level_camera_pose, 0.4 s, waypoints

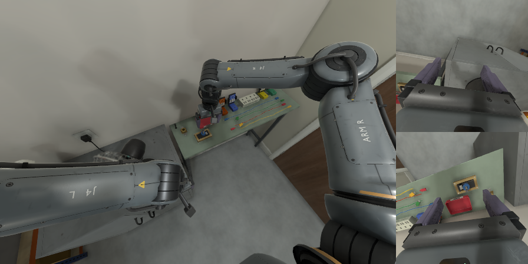R 51 548 392, 0 100 0, -95 0 -31, 94. L -75 579 74, 0 100 0, -90 0 -44, 94. Camera 716, 0 85 52, 100 0 0
R513637348500600500405500469094 L481645269500600500410500456094

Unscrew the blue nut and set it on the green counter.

R508651352500600500402500480054
